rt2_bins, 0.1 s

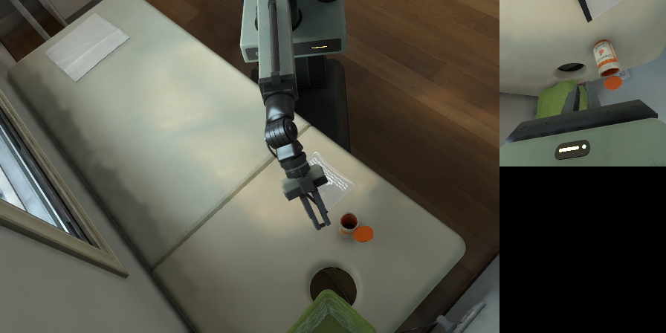R 757 121 114, 69 34 -63, -44 90 0, 16. Camera 1094 147 1081, -46 -20 -87, -5 98 -20

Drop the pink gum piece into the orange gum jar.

0 125 141 127 128 129 130 223
